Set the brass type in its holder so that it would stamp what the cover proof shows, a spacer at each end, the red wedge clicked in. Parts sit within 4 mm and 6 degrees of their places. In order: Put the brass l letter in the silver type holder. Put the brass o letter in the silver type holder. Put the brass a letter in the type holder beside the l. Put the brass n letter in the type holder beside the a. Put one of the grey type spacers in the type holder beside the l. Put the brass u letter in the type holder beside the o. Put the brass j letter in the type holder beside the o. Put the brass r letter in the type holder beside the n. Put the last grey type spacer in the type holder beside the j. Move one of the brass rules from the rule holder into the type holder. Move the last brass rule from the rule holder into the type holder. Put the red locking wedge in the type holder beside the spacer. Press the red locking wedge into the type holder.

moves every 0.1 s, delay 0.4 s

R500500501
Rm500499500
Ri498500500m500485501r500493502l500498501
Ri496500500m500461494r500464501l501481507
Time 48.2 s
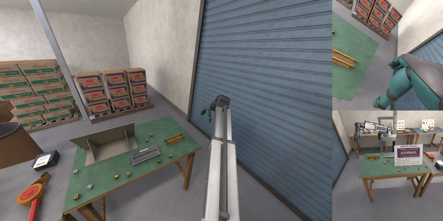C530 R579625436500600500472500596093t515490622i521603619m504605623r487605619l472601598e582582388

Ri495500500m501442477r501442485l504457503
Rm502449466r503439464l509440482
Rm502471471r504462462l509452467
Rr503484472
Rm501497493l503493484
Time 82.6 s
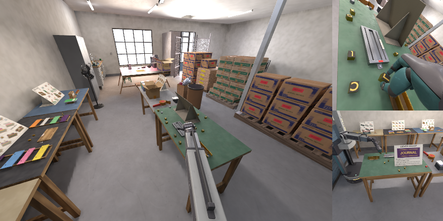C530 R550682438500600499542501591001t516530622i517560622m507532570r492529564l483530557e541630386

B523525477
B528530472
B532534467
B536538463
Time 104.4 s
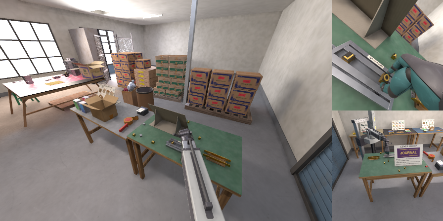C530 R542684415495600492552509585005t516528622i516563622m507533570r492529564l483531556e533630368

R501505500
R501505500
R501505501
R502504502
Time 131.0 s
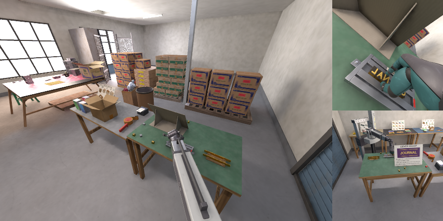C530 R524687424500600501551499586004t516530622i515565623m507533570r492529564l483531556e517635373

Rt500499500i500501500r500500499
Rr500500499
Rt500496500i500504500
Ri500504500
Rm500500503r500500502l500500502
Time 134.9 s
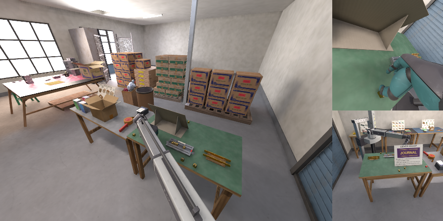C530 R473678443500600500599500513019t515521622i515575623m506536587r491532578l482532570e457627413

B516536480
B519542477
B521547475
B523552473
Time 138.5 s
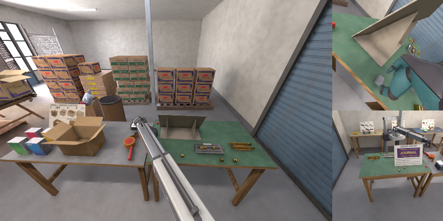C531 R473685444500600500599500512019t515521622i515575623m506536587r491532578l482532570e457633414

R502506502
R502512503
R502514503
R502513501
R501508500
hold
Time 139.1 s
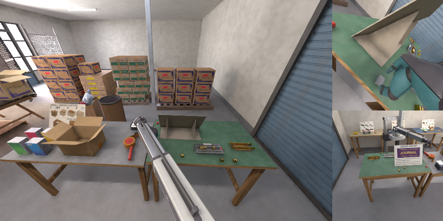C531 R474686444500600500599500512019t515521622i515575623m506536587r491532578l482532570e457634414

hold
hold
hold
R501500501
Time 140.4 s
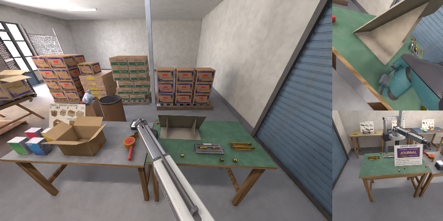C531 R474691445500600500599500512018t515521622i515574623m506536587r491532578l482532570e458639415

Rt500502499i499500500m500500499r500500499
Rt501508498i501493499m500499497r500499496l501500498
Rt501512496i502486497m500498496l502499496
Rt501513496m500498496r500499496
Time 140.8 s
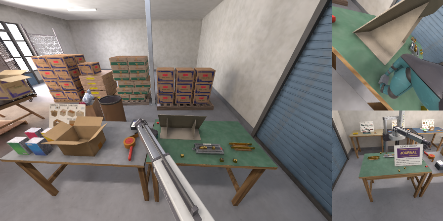C531 R474691445500600500599500512010t515526622i516565623m506536587r491532578l482532570e458639415

Rt501516495i502485496m500498496r500499496l502499496
Rm500498496r500499496l501499496
Ri502486497m500499496r500499496l501499496
Rm500499496r500499496l501499496
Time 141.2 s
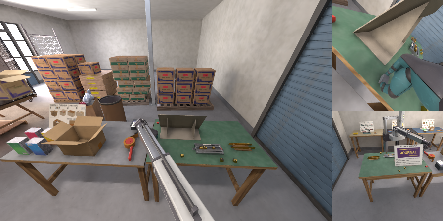C531 R474691445500600500599500512006t515529621i515564622m506535584r491531576l482532567e458639415

Rm500499496r500499496l501500496
R501496500m500499496r500499496
R502484500m500499496r500499496
R508473498500498501500m500499496r500500496l500501498
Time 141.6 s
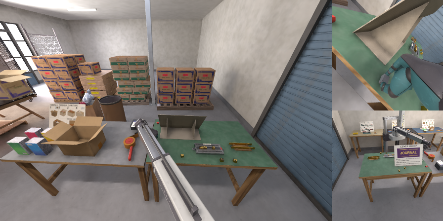C531 R474691445500600500599500512004t515529621i515565623m506533579r492530572l483530562e458639415

R526469493499490501500
R544472488499483501500m500500497r500500497
R556484485500478501500r500500497
R561495484500476502500
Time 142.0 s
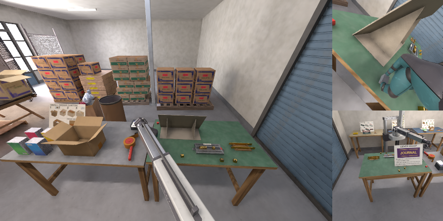C531 R474687444500600500599500512004t515529621i515564622m507532574r492528568l484530558e458636415

R563500483499475502500
R563500483499475501500
R562500483499475501500
R562500483499475501500
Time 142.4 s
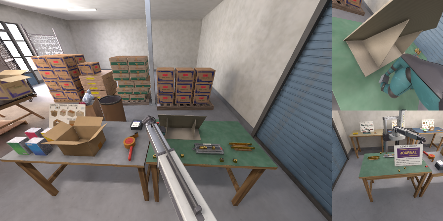C531 R494677439498600499592502539004t515529621i515564622m507532571r492529565l483531556e476626404

R563500484499475500500
R563500484499476500500t502515496m500501499
R562500483499476501500
R562500483499475500500
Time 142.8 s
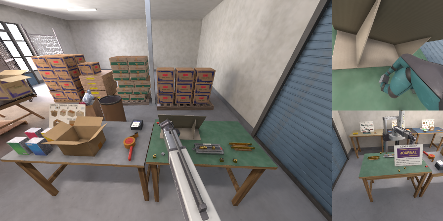C531 R521677430496600496571506571004t515529621i515564622m507532571r492529565l483531556e506626387

R562501484498475500500
R557503486498477500500t503516495
R541509490499484499500
R524513494499490499500
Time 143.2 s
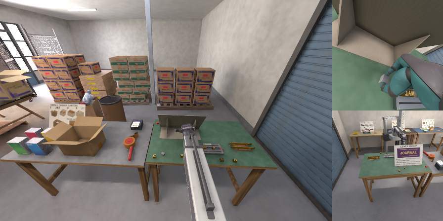C531 R548678422496600493540508591004t515529622i516564622m507533570r492529565l483531556e537625375

R510510497
hold
hold
hold
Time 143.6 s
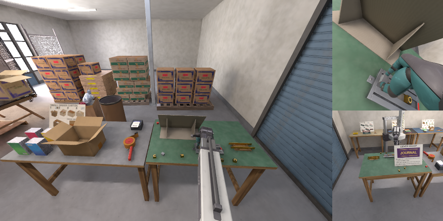C530 R568680417499600491509509599005t516529622i516564622m507533570r492529565l483531556e562626370

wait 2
R499500501
hold
Rt501516494
hold
R499500500500499500500
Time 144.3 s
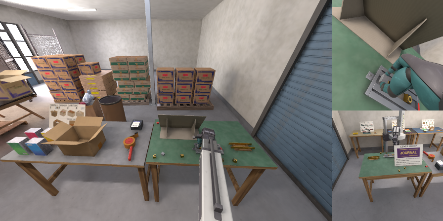C531 R570682415499600490509510599005t516529622i516564622m507533570r492529565l483531556e564628368

hold
R500502501500499500500
R501504502500498501500
R500506501
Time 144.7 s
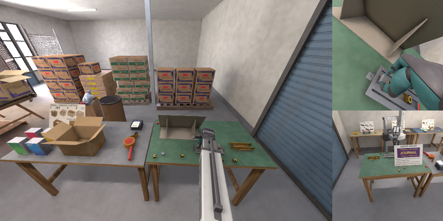C531 R570682415499600490509510599004t516529622i515564622m507533570r492529565l483531556e564628369

R500506501
R500506501
R500505500
R500504501
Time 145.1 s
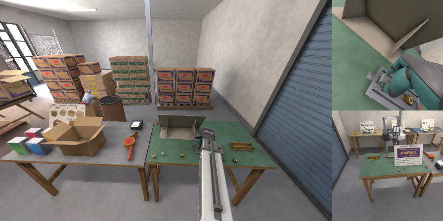C531 R570683415499600490507510599004t516529622i515564622m507533570r492529565l483531556e565629369

R500503503
R500503502502500500500
R500503500505500499500
R500503498506500499500
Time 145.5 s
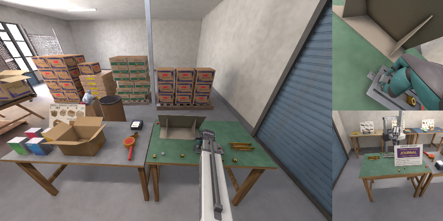C531 R570685415499600490507510599004t516529622i515564622m507533570r492529565l483531556e565631369

R499503498507500500500
R500502498505500500500
R500501499
hold
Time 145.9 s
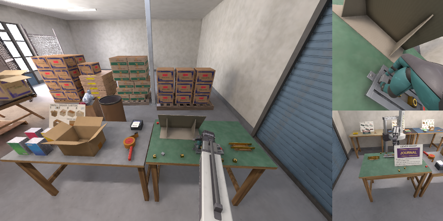C531 R570687416499600494507506600004t516529622i516564622m507533570r492529565l483531556e565633367

hold
Rt500515495i502487497
Rt500507498i501494499r500500499
Rt501500500i500499500r500500501
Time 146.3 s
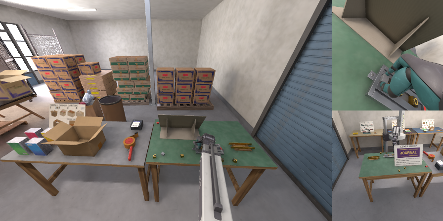C531 R570688415500600501507499600004t516529622i515564622m507533570r492529565l483531556e565635363

Rt500499500i499500500r499500500
Rt500499500i500501500r500500499
Rt500499500r500500499
Rt500499500i500501500
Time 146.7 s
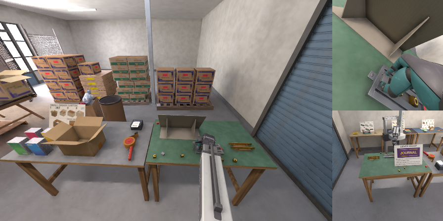C531 R570688415500600501507499600005t516529622i515565623m507533570r492529565l483531556e564635363

Rt500495500i500505500m500500502r500500501l500500501
Rt500496500i500506500m500500506r500501505l500500506
Rt500498500m500500509r500501506l499500505
Ri500501500m500502507l499501507
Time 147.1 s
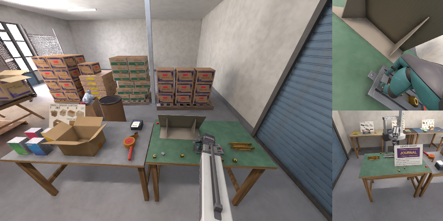C531 R570688415500600501507499600007t516527622i515566623m507533570r492529565l483531557e564635363

R497494501m500501505r499501503l500500504
R492484501500502500500t499498500i499501500m500501503r499502506l500501506
R478481500500506500500t499497500i499503500m500501503r500501503l500500503
R459484498500511500500i500503500m500501503r500501503l500501502
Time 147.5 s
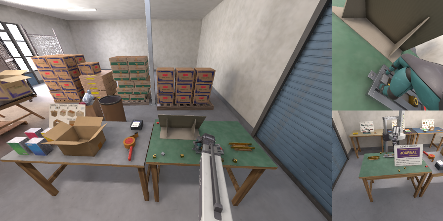C531 R569689413500600501505499600014t516523622i515572623m507533576r492529570l483531561e564637362

R446489496500518500500t500498500m500501503r500500502l500501502
R442494492500525500500m499501503
R442498489500530500500m499501503l500500504
R443500488500532500500m500501503l500500503
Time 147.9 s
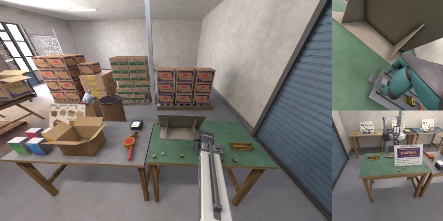C530 R559682416500600501509499600016t515522622i515573623m507534581r491531575l482532567e554631363

R443500487499531501500m500501502l500500501
R443500486499530501500l500500501
R443501486499530501500
R443501486499530501500
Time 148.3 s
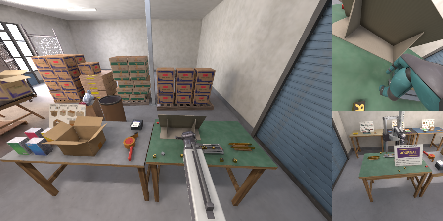C531 R540680410500600501543499590019t515521622i515575623m506535585r491531578l482532569e532630358

R443502486499529501500
R443503486498526501500
R444505485498520501500
R445507485498514501500
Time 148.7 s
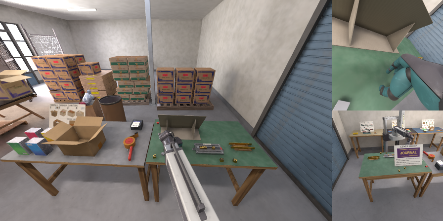C531 R515680404500600501579499561020t515521622i515575623m506536587r491531578l482532570e503630359

R456511488498509501500
R472514493498505501500
R487512497
R496506500
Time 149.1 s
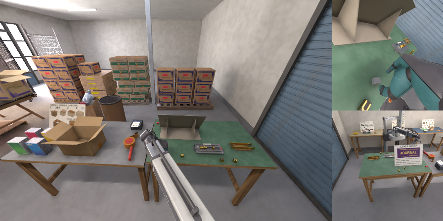C531 R491681397501600502596499527020t515521622i515575623m506536587r491531578l482532570e477630363

hold
hold
hold
hold
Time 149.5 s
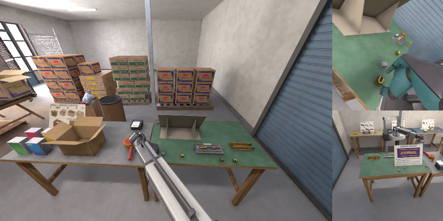C531 R477686393501600501598499518020t515521622i515575623m506536587r491531578l482532570e464634363

hold
R502500501
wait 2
R501501501500501500500
R502506502500502500500
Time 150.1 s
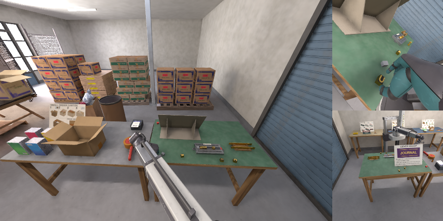C531 R477686393500600500598500518020t515521622i515575623m506536587r491531578l482532570e464634364

R503512503500503500500
R502514502
R501513501
R501508501
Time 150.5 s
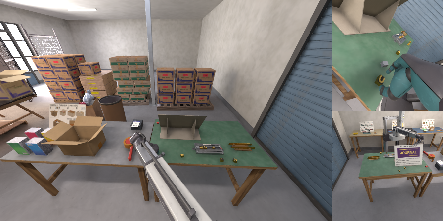C531 R477687393500600500599500517020t515521622i515575623m506536587r491531578l482532570e464635364

hold
hold
hold
Rt500503500i500498500
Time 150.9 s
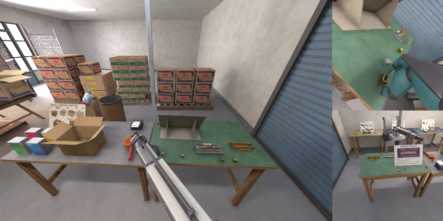C531 R478692394500600500599500515020t515521622i515575623m506536587r491531578l482532570e464639365

Rt500505500i500496500
hold
Rt500504500i500497500
Rt500504500i500497500
Ri500497500
Rt500504500i500496500
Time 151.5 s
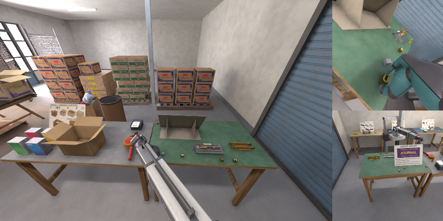C531 R478693394500600500599500515015t515524622i515572623m506536587r491531578l482532570e465640365

Rt500504500i500496500
Rt500504500i500496500
Rt500501500i500499500
Rt500507498i500493499m500499498r500500498l501500499
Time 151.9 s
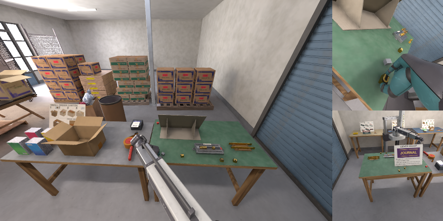C531 R478693394500600500599500515010t515527622i516569623m506536587r491531578l482532570e464640365

Rt501512496i501488498m500498496r500499496l502499496
Rt501515495i502485497m500498496
Rm500498496r500499496l502499496
R501493501t501517494i502485496m500498496r500499496l502500496
R502481501m501499496r500499496l501499496
R512472502500496501500t502517494m501499496r500499496l501499496
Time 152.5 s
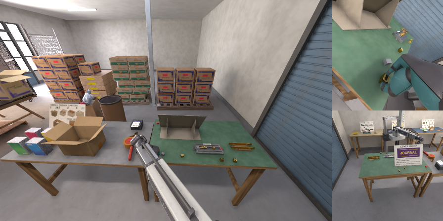C531 R478693394500600500599500515005t515530622i515565623m506535584r492531576l482531568e464640365

R529468505500490501500m500499496r500499496l501499496
R545475508499485501500t502516495m500499496r500499496
R556489509499482501500m500499496r500499496
R560498510500481501500m500499496r500499496l500501499
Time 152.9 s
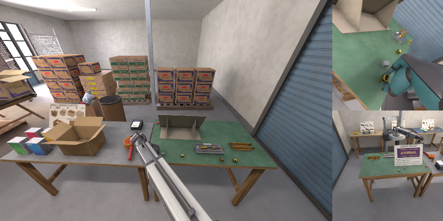C531 R479686397500600500599500514004t515530622i515565623m507533579r492529572l484530563e465635368

R561500510500481501500
R561500510500480501500m500500497r500500497l500501499
R561500510500480500500
R561500511500480500500
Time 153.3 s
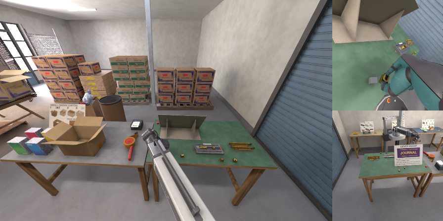C531 R499679397498600499592503539003t515530622i515565622m507532575r492528568l484530559e483628362

R561501511500480501500m500501498r500501498
R561501510500480501500
R561500510500481500500
R561500511500481500500r500500497
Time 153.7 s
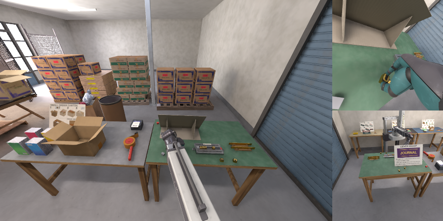C531 R525679401496600496577505564003t515530622i515565622m507532572r492528566l483531557e510627358

R561500511500480500500
R561500511499480500500
R560500511499480500500
R559501511499481500500
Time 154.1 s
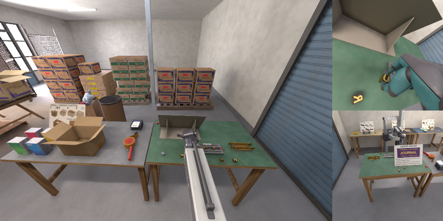C531 R551679405496600494554507584004t515530622i515565622m507533570r492529565l483531557e536627357

R558502510499481500500
R548505508499484500500
R532511505500490499500
R516512503500495499500
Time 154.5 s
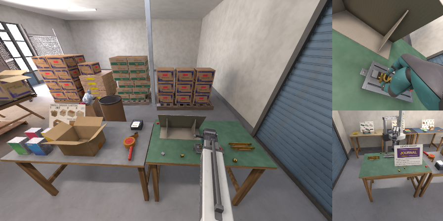C530 R579677411497600492527509596004t515530622i515565622m507533570r493528564l483531557e564625363

R506506502500498500500
hold
R499499500
hold
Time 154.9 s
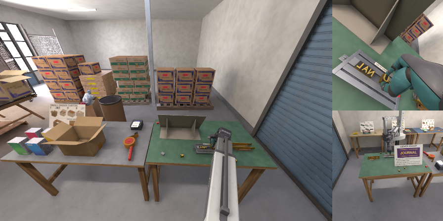C530 R590681414499600490506510599004t515530622i515565622m507533570r493528564l483531557e580627368

hold
hold
R499500501
R498500500
